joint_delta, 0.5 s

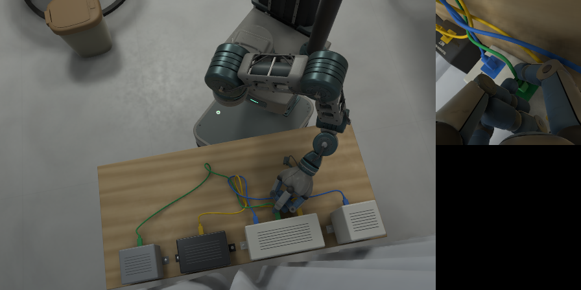R joints -11 -95 59 112 62 21 1, 425 343 54, 87 -5 -50, 6 100 1, 0, tips 0 22 127, 22 0 160, 0 -18 95, 4 0 147. Torso joints 563. Base. Camera 631 345 1211, -23 -23 -95, -59 81 -5

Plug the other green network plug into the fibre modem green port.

R508487497512499490518501t500506494i484500493m500495500r500500499 B500500501
